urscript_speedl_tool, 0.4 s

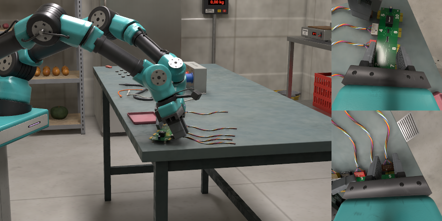R 50 452 1682, 41 91 -9, -21 -1 -98, 29. L 10 459 1800, -13 61 -78, -96 12 25, 51. Camera 487, 0 22 98, 100 -1 0

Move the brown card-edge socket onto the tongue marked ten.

speedl(in_tool([0.032, 0.013, -0.205, -0.02, -0.23, 0.86]), a=5) # right
rq_move(207) # right
speedl(in_tool([0.000, 0.000, 0.000, 0.00, 0.00, 0.00]), a=5) # left
rq_move(152) # left
